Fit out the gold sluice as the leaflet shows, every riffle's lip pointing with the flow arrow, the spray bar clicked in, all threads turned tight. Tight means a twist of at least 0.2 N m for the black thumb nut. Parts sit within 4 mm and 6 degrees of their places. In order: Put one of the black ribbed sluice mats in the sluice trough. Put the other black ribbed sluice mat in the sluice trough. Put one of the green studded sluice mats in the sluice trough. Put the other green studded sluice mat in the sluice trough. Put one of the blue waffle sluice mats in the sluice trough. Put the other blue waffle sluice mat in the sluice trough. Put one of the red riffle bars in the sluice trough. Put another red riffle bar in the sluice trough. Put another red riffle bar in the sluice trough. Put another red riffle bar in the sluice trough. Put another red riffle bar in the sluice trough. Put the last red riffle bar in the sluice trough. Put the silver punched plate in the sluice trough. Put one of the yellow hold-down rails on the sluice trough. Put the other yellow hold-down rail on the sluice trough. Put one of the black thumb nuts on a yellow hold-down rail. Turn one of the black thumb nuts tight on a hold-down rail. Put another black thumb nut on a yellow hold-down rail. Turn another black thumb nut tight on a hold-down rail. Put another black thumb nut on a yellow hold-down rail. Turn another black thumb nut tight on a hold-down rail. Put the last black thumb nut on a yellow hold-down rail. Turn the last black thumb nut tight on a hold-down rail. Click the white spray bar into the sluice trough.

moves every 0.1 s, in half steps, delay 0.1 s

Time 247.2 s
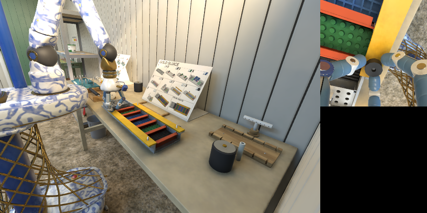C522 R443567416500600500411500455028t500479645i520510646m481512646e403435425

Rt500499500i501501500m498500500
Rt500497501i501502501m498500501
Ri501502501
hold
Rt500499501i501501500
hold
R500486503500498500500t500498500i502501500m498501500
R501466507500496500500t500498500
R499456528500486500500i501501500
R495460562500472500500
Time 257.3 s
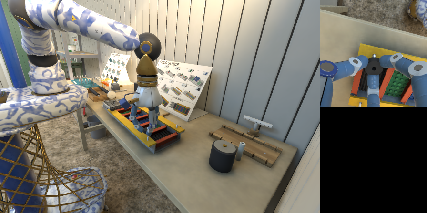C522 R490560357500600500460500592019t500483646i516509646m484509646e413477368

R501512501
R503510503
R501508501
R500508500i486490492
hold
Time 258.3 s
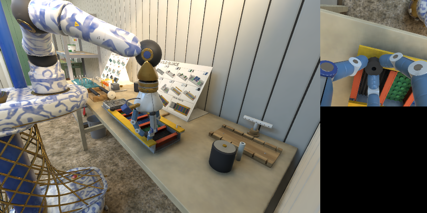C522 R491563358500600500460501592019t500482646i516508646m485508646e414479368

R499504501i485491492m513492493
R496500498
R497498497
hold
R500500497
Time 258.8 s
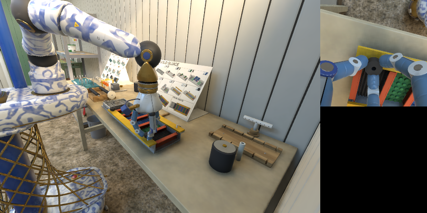C522 R490564358500600500460500592019t500482646i516508646m484508646e413479368

R502500496
R503498497
R503498500
hold
R501500501500500500500
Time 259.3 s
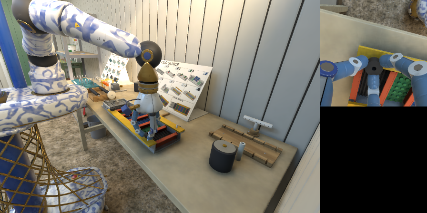C522 R491564358500600500460500592019t500483646i516509646m484509646e414479368

hold
R500500500
R499500499
hold
hold
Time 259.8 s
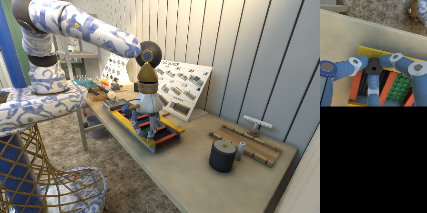C522 R491564358500600500460500592019t500483646i516509646m484509646e414479368

R500506500
R500512500
R500510500
hold
hold
R500502500500546500500
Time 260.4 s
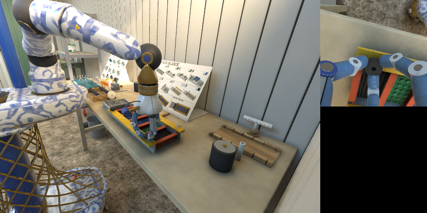C522 R491565358500600500460500592019t500482646i516509646m484509646e414480368

R499502499500592500500e507490510
R499502499500608500500t500512494i485492492m513491493
R500502497500610500500
R501502499500610500500
R500502500500610500500e508486514
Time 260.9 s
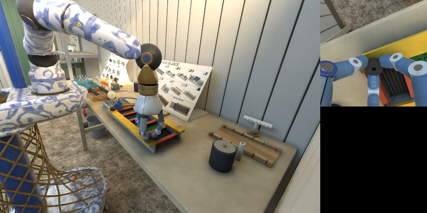C522 R491566358500600500533500594019t500483646i516509646m484509646e416477371

R501500499499612499500
R501500499499610499500
R501500499501610499500
R500500497501610499500e509490516
R501500499500608500500
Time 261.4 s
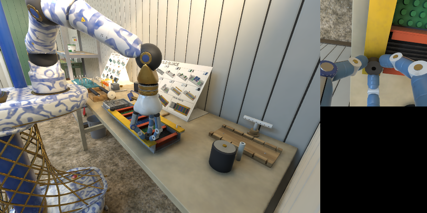C522 R491566358500600500598500519019t500482646i516508646m485509646e418472376

R501500499499608499500
R501500499499610499500
R500500497500610500500e509492519
R501500499501610499500
R501500499499610499500
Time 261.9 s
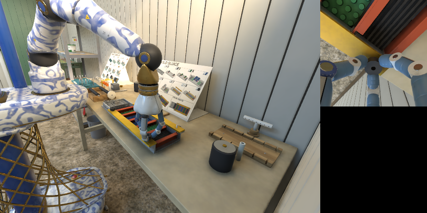C522 R491566358500600500567500426020t500482646i516508646m485508646e421469382

R501500499499610499500
R501498499499610499500e511494520
R501498499501610499500
R501498499501610499500
R501498499499610499500
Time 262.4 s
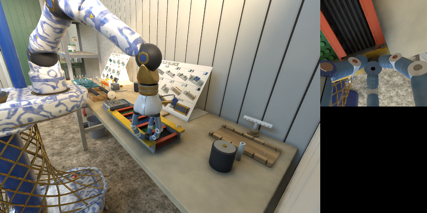C522 R491566358500600500470500405020t500481646i515508645m484507646e424468387

R501498499499610499500
R501498499499610499500
R501498499499608499500e511498520
R501498499499608499500
R501498499500602497500
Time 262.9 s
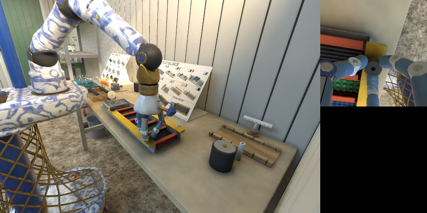C522 R490566358500600500403500477020t500482646i515509645m483508646e428467394

R501498499499564499500
R501498499500524500500
hold
hold
Rt500507497i493496497m508495497
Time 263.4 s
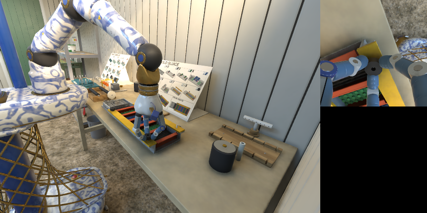C522 R491566358500600500404500526020t500482646i515509646m483508647e430467397

Rt500499500i500499500m501500500
Ri501500500m499500500
Rt500498500i501500500m499500500
Rt500498499i502501499m499500499
Rt500497500m498501499
Ri502501500m498501499
hold
R500500500500476500500t500499500i502501500m499501500
R500500500500432500500t500498500i502501500
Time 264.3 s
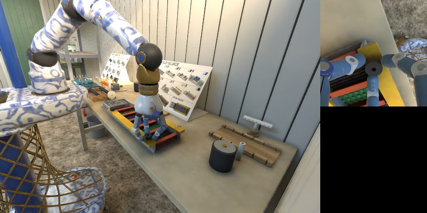C522 R491566358500600500403500526028t500478646i518511646m479510646e430467397

R500500500499402501500i502501501m500501501
R499500499499394501500t500499501e484500474
R500498500501392501500i501500501
R500498500501392501500i501500500
R500500500500390500500
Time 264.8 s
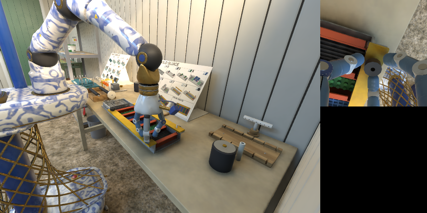C522 R491566358500600500416500445032t500476647i521512647m479512647e427467392

R499500501500390500500
R499500499501392501500t500499500e485506473
R500500500500394503500
R500500500499392501500
R500500503500392500500e484508474
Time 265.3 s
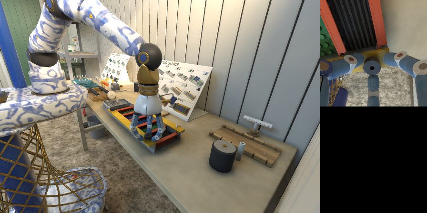C522 R491566358500600500504500400033t500475647i521512647m479512647e424468386

R500500500501392501500
R500500497501392501500
R500500500500392500500
R499500501500392500500
R500500500499392501500e488514475
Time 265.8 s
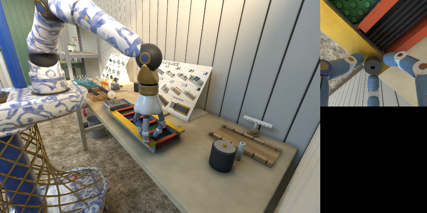C522 R491566358500600500587500451033t500475647i521512647m479512647e420470380

R500500500499392501500
R500500500501392501500m500501500
R499500501501392501500
R500502500499392501500
R500500500499390501500e489518480
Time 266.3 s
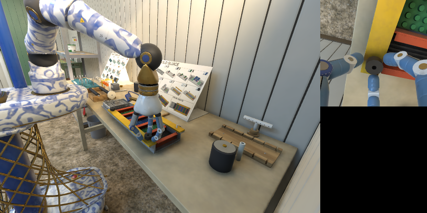C522 R491566358500600500587500549033t500475647i521512647m479512647e417474374

R500500500500392500500
R500500500500392500500
R499500501499392501500
R500500503499392501500e494520484
R500500500501392501500
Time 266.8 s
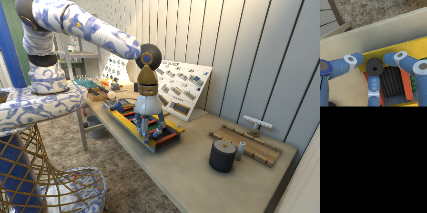C522 R491566358500600500503500600033t500475647i521512647m479513647e415478370

R499500499501392501500
R500500500500416500500t500506500i496498500m505497500
R499500501500460500500
R500500500500490500500t500506500i496498500m505497500
Rt500505500i496497500m501499500
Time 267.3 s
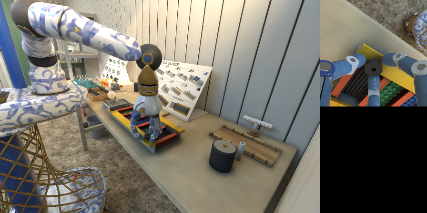C522 R491566358500600500431500572026t500480647i519511647m482511647e414482367

Rt500501500i496497500
Rt500504498i496498498m506496497
Rt500508496i492496495m512493494
Rt500510495i490495494m514492493
Ri490494495
hold
Rm512492494
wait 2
R500498500499546499500
